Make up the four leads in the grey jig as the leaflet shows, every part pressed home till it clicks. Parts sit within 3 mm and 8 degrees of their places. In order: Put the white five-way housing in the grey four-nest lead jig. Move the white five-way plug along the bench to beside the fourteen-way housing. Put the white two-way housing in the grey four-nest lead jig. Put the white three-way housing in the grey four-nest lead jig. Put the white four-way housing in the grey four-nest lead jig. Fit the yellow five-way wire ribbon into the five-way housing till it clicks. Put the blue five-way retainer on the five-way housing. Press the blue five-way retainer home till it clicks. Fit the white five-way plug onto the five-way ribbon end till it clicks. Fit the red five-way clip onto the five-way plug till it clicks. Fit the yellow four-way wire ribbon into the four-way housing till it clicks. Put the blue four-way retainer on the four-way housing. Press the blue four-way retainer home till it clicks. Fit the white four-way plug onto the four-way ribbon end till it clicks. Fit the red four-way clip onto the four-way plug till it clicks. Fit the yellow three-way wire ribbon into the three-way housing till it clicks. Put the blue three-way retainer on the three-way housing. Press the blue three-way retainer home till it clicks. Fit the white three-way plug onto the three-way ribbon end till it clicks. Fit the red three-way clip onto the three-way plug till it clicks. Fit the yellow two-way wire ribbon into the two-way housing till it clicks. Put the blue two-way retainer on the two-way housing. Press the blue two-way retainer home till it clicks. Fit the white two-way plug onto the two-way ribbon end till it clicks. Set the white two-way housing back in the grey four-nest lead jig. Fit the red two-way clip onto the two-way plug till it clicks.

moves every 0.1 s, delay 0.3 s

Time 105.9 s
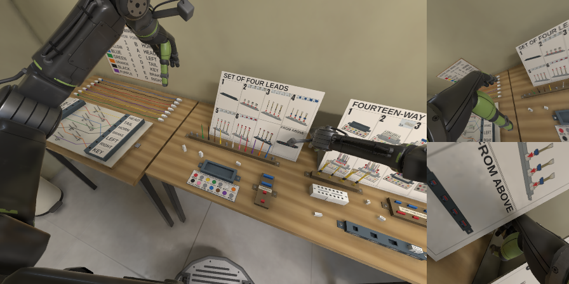C549 R612646372542591503519488597012t515528624i515566626m506544574r490540566l479539559e610565285 L467562373500600500490500400096t515512623i521394624m504394625r487393622l472396602e411553310 E506549

R501503508497505507500
R500504506499504507500
R499504503502504507500
R498504501503503506500
R498504500503502505500
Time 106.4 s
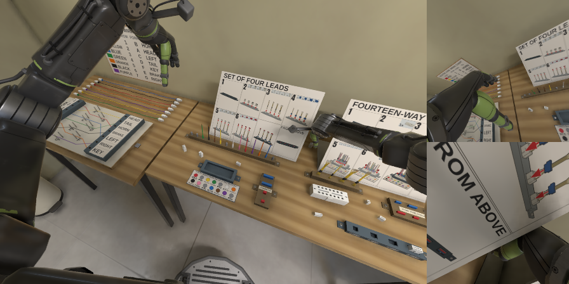C549 R614648378531595490529500596012t515528624i515566626m506544574r490540566l479539559e602567290 L467562372500600500490500400096t515512623i521394624m504394625r487393622l472396602e411553310 E506549

hold
R499499498501501501500
hold
hold
Rt500505500i500494500
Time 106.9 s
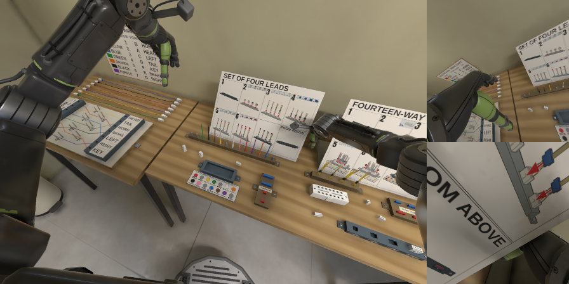C549 R612650379522597493533500595012t515528624i515566626m506544574r490540566l479539559e602569290 L467562372500600500490500400096t515512623i521394624m504394625r487393622l472396602e411553310 E506549

hold
Rt500505500i501494500
Rt500504500i501494500
Rt500504500i501494500
Rt499500500i500498500
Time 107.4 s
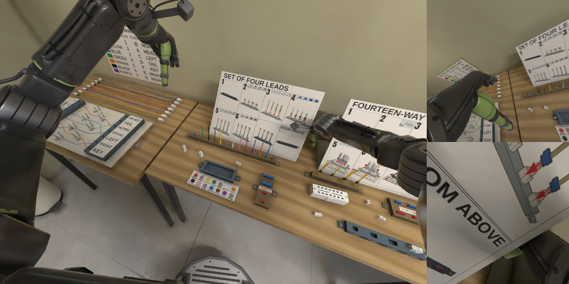C549 R612650379522597493533500594005t515532624i515561626m506544574r490540566l479539559e603569290 L467562372500600500490500400096t515512623i521394624m504394625r487393622l472396602e411553310 E506549

Rt500504499i500495498r500500499
R500499499t501509497i501491496m500500497r500500497l501501498
Rt502513496i502489496
Rm500500497r500500497l501501497
Ri502489496m500500497r500500497
